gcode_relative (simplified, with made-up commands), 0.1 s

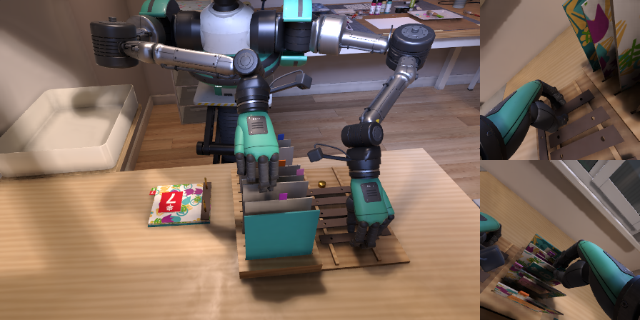R 584 144 174, 12 2 -99, 97 20 13, 0, tips 15 40 124, 24 53 125, 6 53 125, -10 41 64, -21 40 58. L 578 344 25, 1 0 -100, -98 -22 -1, 17, tips 15 -31 124, 24 -63 125, 7 -63 125, -10 -40 63, -21 -39 57. Base. Camera 990 154 570, -76 -11 -64, -12 99 -3

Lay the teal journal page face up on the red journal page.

T1 G91 G1 X1.1 Y-9.6 Z11.7
T1 M100 (index) -0.1 -1.0 0.0
T1 M100 (ring) 0.0 0.6 -1.7
T2 G91 G1 X0.0 Y0.0 Z0.0 A0.0 B0.0 C0.0 S2.5
